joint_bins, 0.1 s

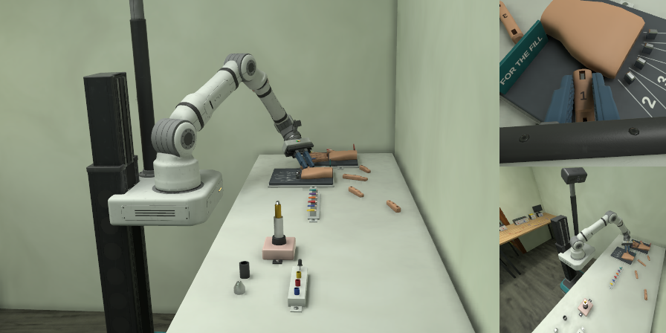R joints -62 57 81 134 -78 -37, 456 416 42, 45 -65 -62, -82 -57 0, 19. Torso joints 494. Base. Camera 561 -1678 581, -15 96 -25, 99 14 -4

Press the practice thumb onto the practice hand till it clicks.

128 128 127 128 128 128 80 128 128 128 128
